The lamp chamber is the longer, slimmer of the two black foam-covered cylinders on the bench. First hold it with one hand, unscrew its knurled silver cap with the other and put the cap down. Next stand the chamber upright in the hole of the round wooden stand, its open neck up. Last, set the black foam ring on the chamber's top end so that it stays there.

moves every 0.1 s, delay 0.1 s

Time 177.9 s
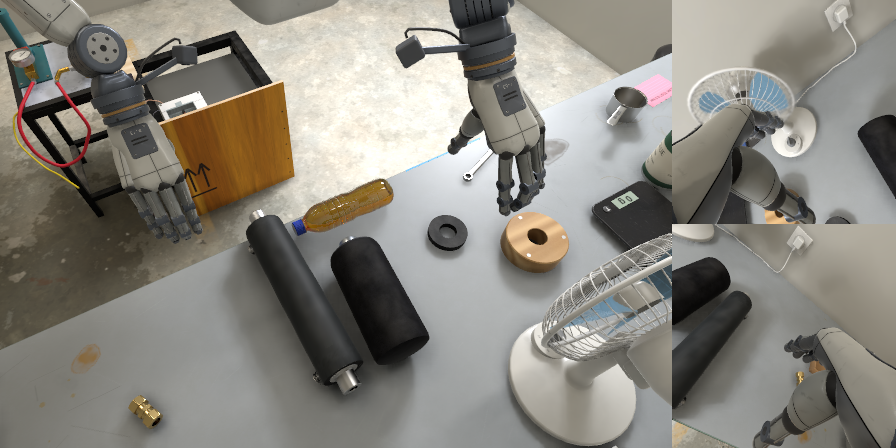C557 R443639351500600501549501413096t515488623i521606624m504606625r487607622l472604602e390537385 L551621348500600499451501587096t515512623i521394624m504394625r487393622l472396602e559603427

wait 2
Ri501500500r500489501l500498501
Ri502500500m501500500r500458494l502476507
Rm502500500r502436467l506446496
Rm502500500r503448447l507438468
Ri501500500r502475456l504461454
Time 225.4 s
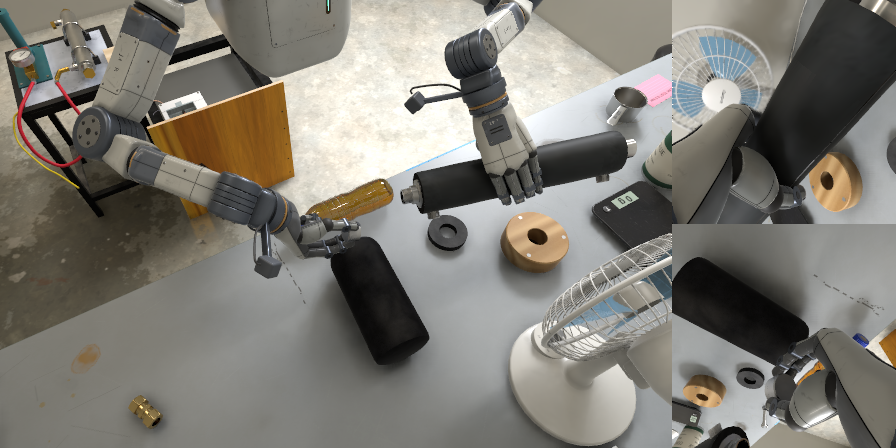C557 R504664350589534532467594491025t516525624i524562625m506566625r490543555l478542550e413629374 L573650370543590504489501599051t514488625i522420626m504423626r488420622l472411609e582618452

R483511487489493519500 L504488500492495513500t497477497i499502500r500503500
R482511487489493519500 L506486500490494516500
R482511487489493518500 L507485500488494519500
R483510488488493518500 L508485501487493520500
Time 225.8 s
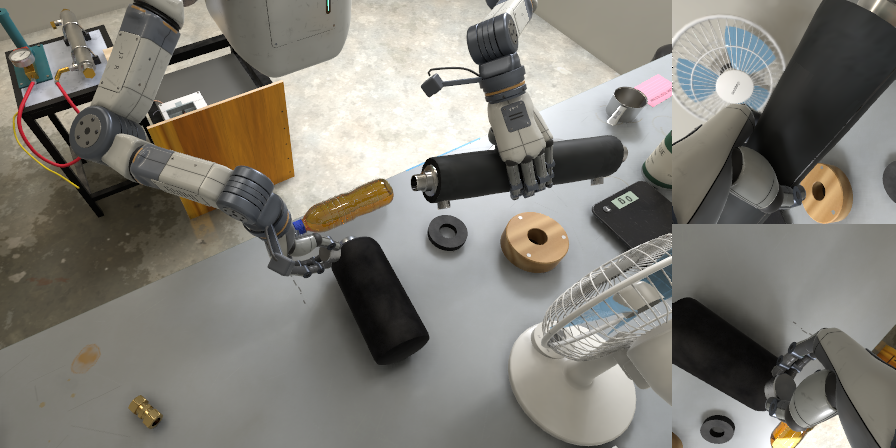C557 R496670345574559532447581473025t516525624i524562625m506566625r490543555l478542550e415626370 L575647370526596495481510598051t514488625i521420626m504423626r488420623l472411609e584617457

R483511488488493519500 L508484501486492521500
R483512488488493519500 L508484500486492521500e503494524
R484512488489494518500 L508484500487492521500e502494522
R483512488489493518500 L508485501487492521500e501495522
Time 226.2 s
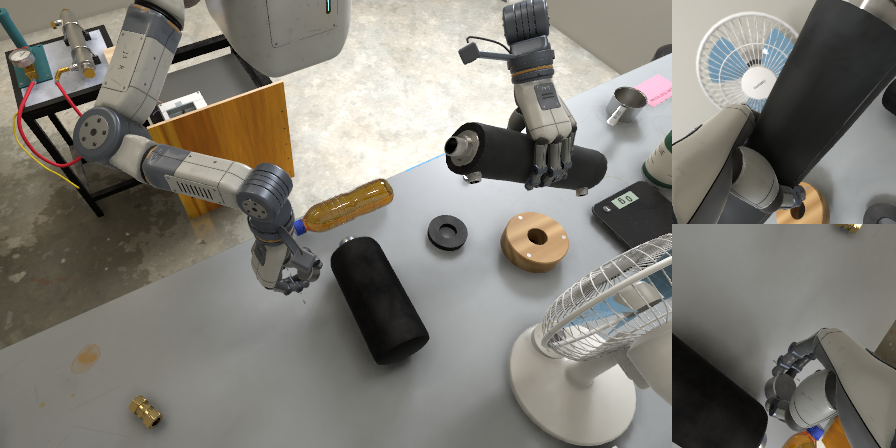C557 R488676339551582526432557454025t516525624i524562625m506566625r490543555l478542550e419624367 L577641369497597475465522591052t514489625i520421626m504423626r487420623l472411609e585615468

R483512488488493518500 L507485501487492521500t499476497i500501500r500504499e500495521
R483512488488493519500 L507485500487492521500e499496519
R483514489489493519500 L507486500486492521500e498497517
R485518490490494516500e509497495 L507487500487493521500e498498516
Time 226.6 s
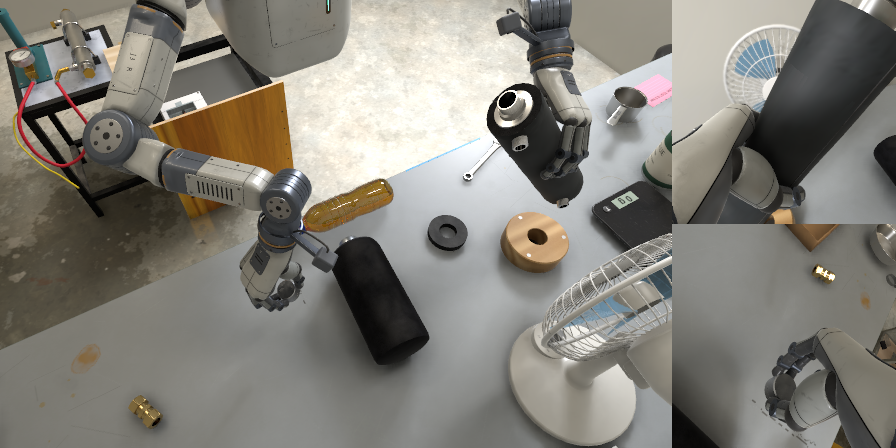C557 R479682333523596514426527439025t516525624i524562625m506566625r490543555l478542550e423624366 L580634368470584454447525581052t513489625i520421626m504423626r487420623l472411609e585613477

R487523491490495514500e510494494 L507486501487493521500e498499514
R490526493493496510500e511496495 L507486500487492520500e497500512
R495527497497498505500e511501498 L506488500487492519500e497502510
R498522499499500502500 L504489500489494517500
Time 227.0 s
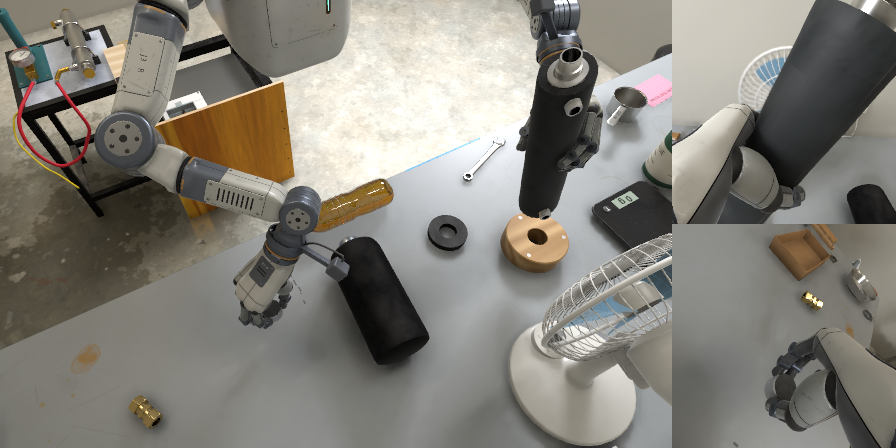C557 R473693328501600502428502430025t516525624i524562625m506566625r490543555l478542550e429623363 L583627368452557433429520567051t513489625i520421626m504423626r487420622l472411609e583614484

R499517501499500501500 L503490500491495515500t501476497r500503500
R499509501t502531489m500487495 L503492500493496511500
L502494500495497508500
L501496500497498504500
